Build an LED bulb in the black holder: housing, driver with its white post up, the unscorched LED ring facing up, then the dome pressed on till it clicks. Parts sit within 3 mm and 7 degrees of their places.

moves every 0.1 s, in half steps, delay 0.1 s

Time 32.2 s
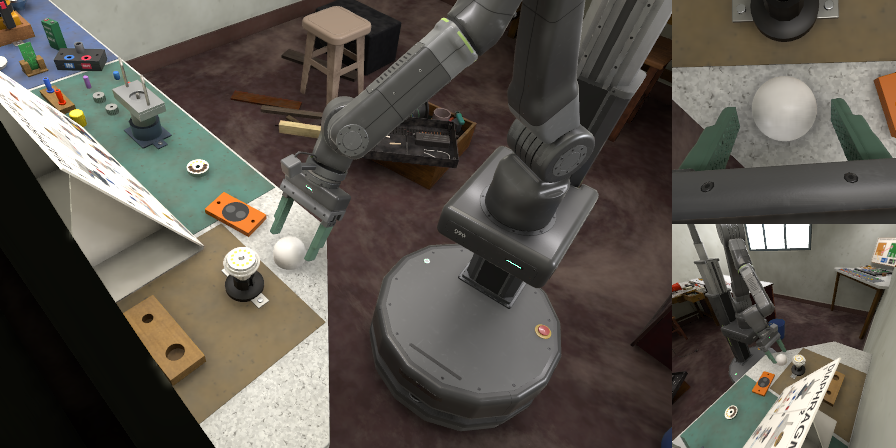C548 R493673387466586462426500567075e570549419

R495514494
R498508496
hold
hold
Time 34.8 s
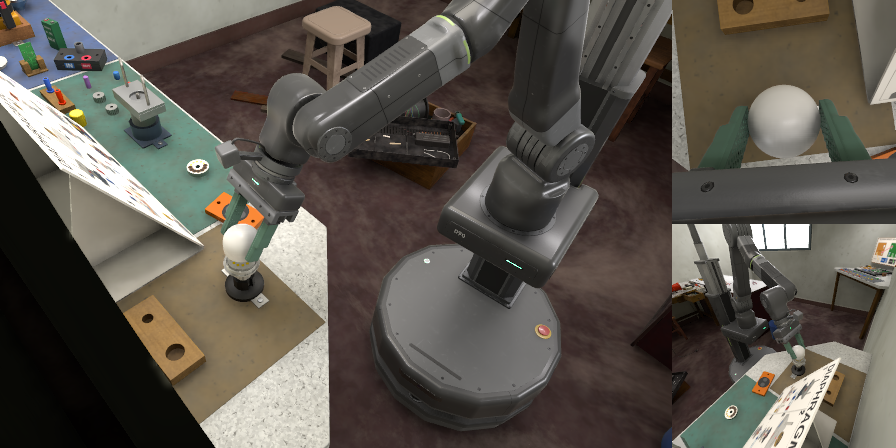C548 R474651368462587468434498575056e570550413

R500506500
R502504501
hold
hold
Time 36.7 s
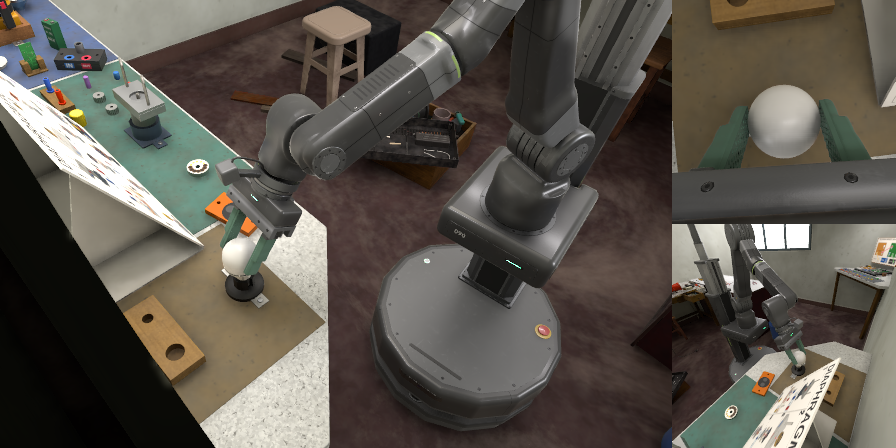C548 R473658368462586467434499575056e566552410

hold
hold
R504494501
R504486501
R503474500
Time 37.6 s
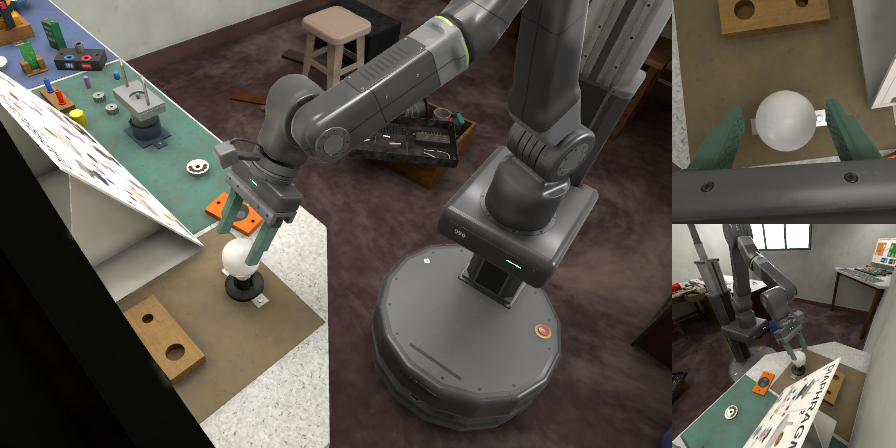C548 R473650368462586467434499575067e570550412

R502484501500500500460
R502490501500500500460
hold
R502502501500500500460
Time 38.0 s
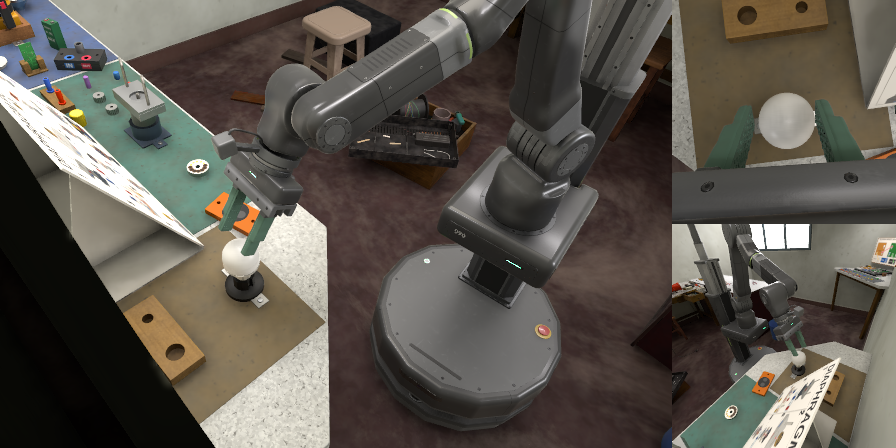C548 R473647368462586467434499575050e571549413

R502508501500500500472
R502514501
R502516501
R502516501
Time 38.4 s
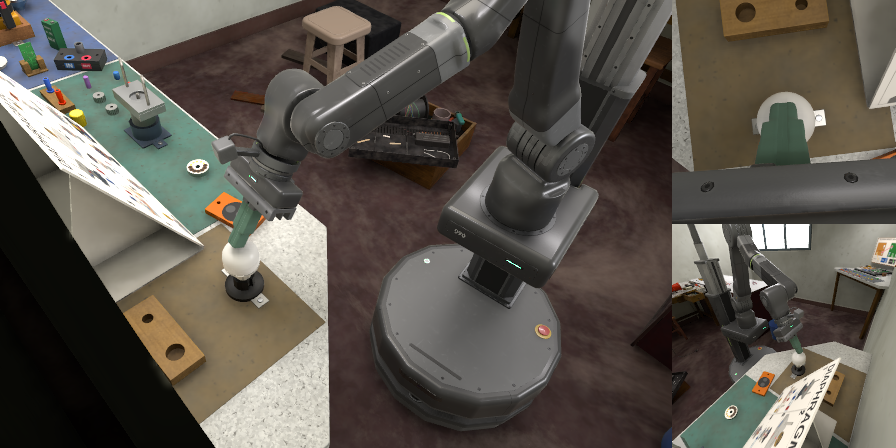C548 R473650368462586467434499575000e570550413

R503520502
R502526501
R503528500
R503530500
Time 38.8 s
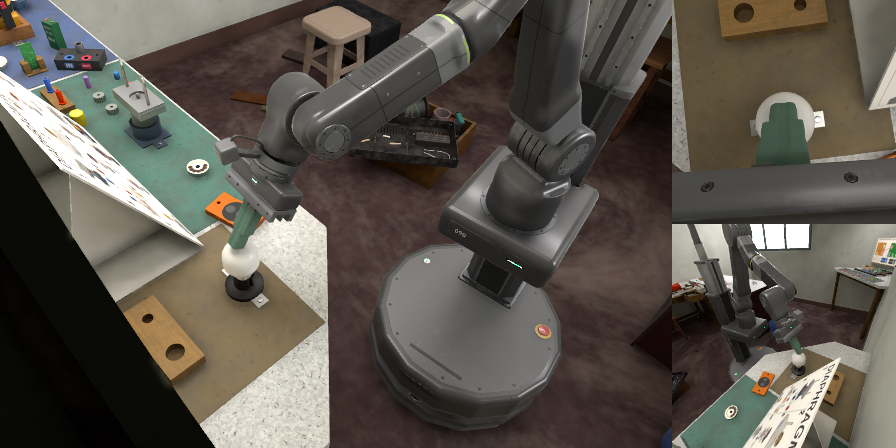C548 R473650368460585466434499575000e570550412

hold
hold
R501520498
R501508498
R504488498
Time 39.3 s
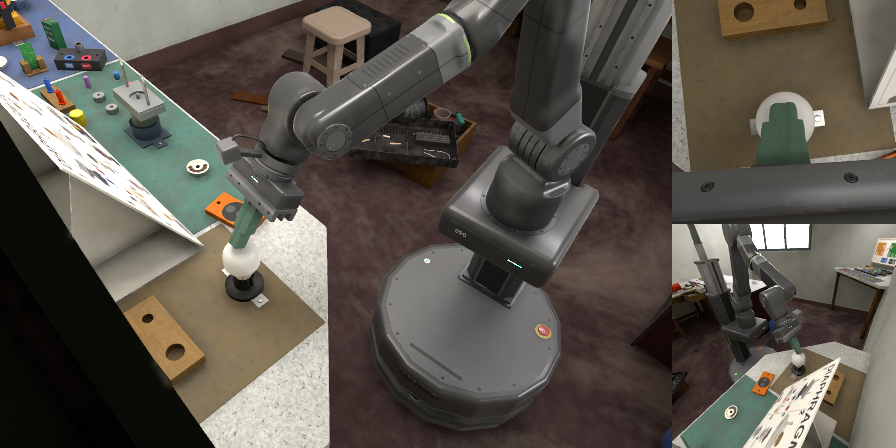C548 R473650368461586466434499575000e570550413

R512466501501500498540
R537458507500500500540
R563468512500500500540
R578480513500500500540
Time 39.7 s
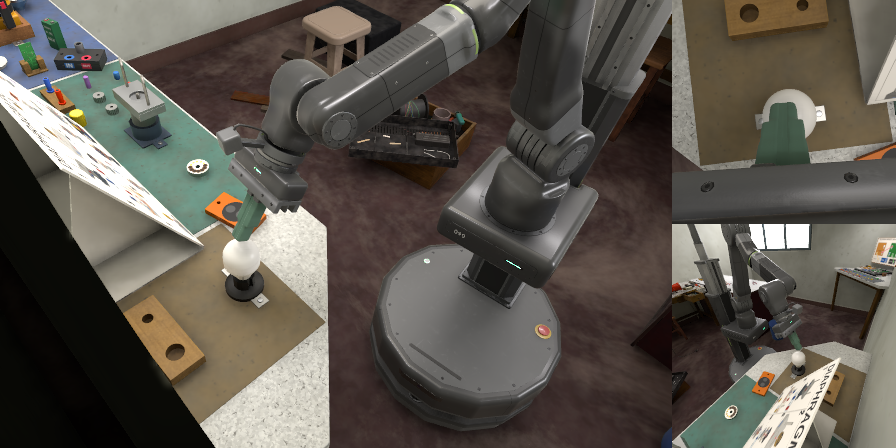C548 R476645369462586467434499575002e575547415

R579486514500500500540
R566490512500500500538
R546494509
R528496503
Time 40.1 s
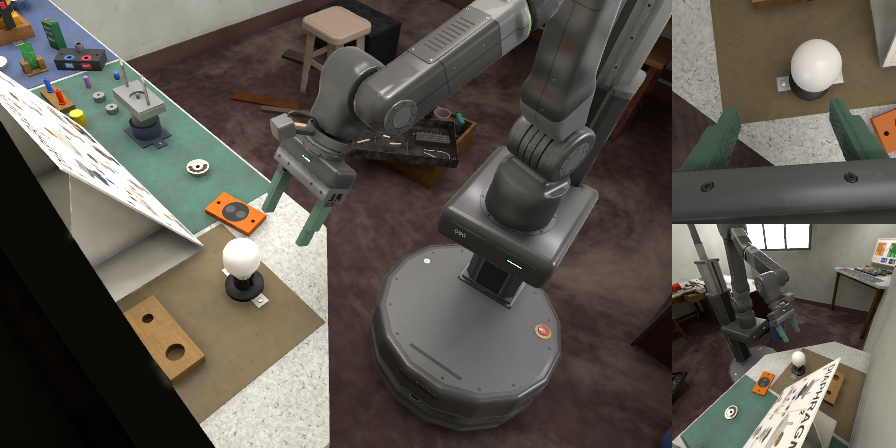C548 R492641371461586467434499575080e588542421

R516498502
hold
hold
hold
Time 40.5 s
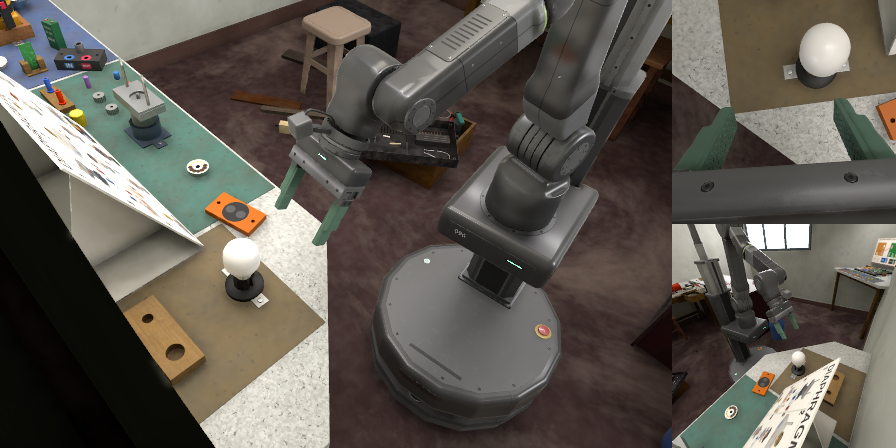C548 R496641372462586467434499575080e591541422

R502498501
hold
hold
hold
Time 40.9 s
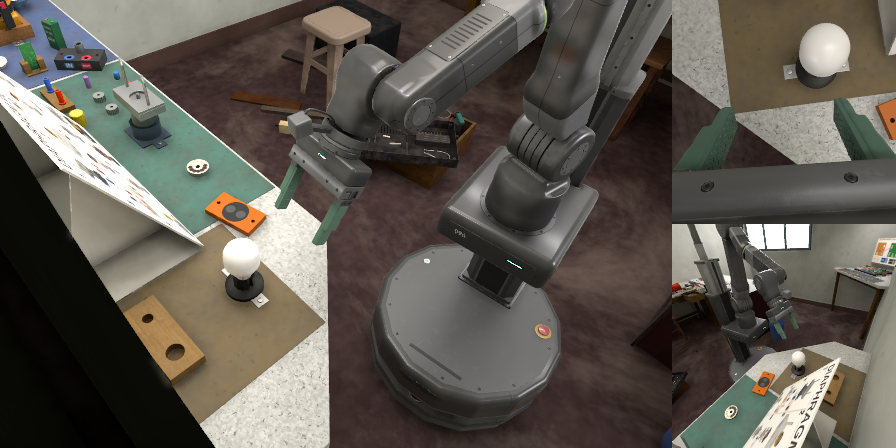C548 R496641372462586467434499575080e591541422

hold
hold
hold
hold
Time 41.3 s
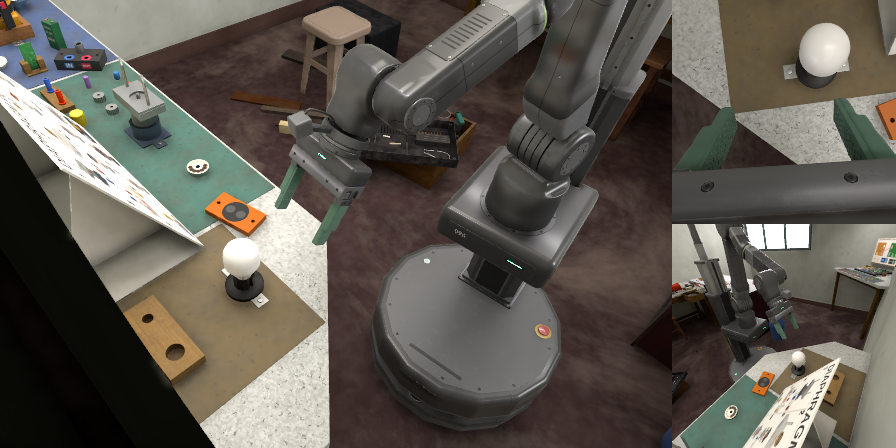C548 R496641372462586467434499575080e591541422

done
